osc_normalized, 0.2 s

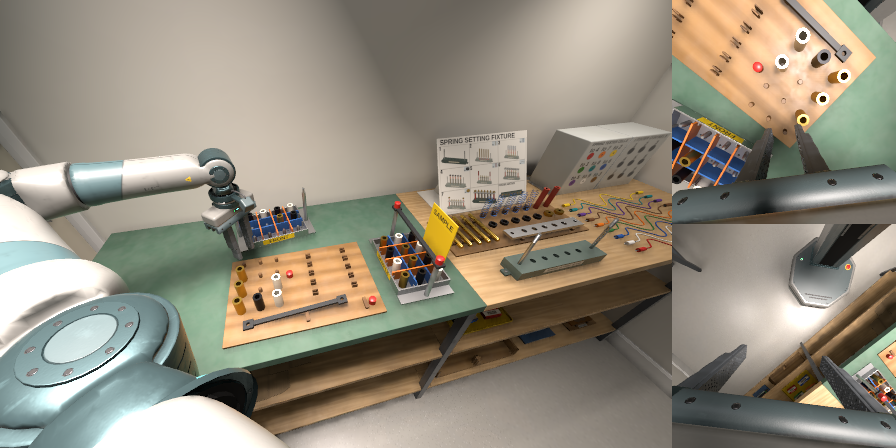R 443 -275 329, 0 0 -100, 0 100 0, 128. L 364 569 98, 1 1 -100, -99 -16 -1, 38. Base. Head 37 39. Camera 122 53 602, 62 47 -63, 60 -80 0

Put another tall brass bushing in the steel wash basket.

[0.000, 0.000, 0.000, 0.000, 0.000, 0.000, -1.00, -0.102, -0.044, -0.011, 0.000, 0.000, 0.000, 0.40, 0.000, 0.000, 0.000, 0.000, 0.000]
